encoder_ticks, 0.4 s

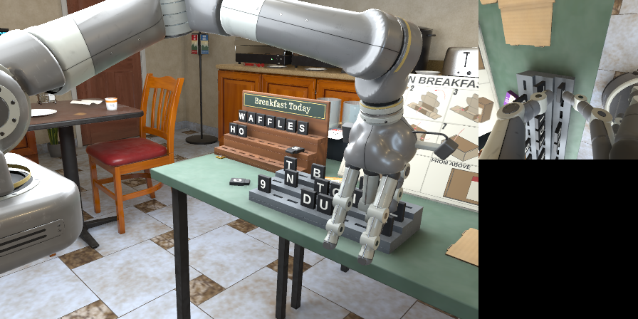R joints -11 67 -83 105 61 92 62, 547 -361 71, 32 -2 -95, -95 5 -32, 15, tips 0 -21 176, 30 125 157, 0 18 178, -30 122 159. Torso joints 652. Base. Camera -73 -571 340, 72 63 -29, 66 -75 1
1923,2812,1109,3238,2741,3100,2750,15,0,-21,176,30,125,157,0,18,178,-30,122,159,652,0,0,2048

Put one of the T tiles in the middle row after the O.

1923,2816,1114,3242,2751,3093,2747,0,0,-14,176,30,124,158,0,11,178,-30,125,157,652,0,0,2048
